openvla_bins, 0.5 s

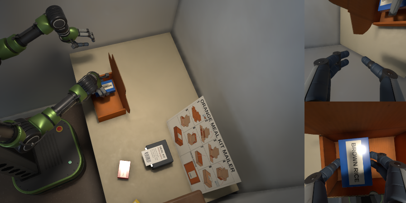R -267 -77 1367, 26 26 93, 36 87 -34, 65, tips 0 -41 145, 12 41 147, -12 41 147. L -324 -309 1265, 60 6 80, -72 49 50, 29, tips 0 24 145, 12 -23 147, -12 -23 147. Base. Camera 2106, 10 -39 -91

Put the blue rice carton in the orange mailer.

125 141 158 128 128 128 102 128 124 129 128 131 129 128 131 129 128 128 128 128 128 128 60 128 128 128 128 128 128 128 128 128 128 128 128
